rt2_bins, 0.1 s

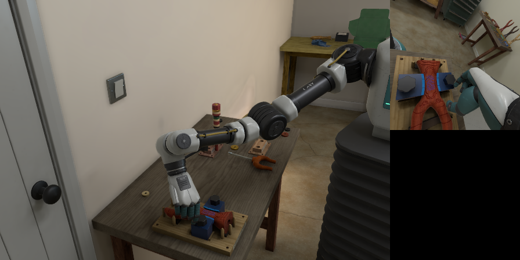R 585 -370 85, -4 -11 -99, 34 93 -11, 24, tips 15 19 124, 15 74 125, 6 44 74, -10 40 66, -22 39 59. Base. Camera 1110 207 755, -62 -64 -44, -70 71 -4

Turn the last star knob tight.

0 120 128 128 128 128 128 193 128 128 128 128 130 128 128 128 128 128 128 128 128 128 128 128 128 128
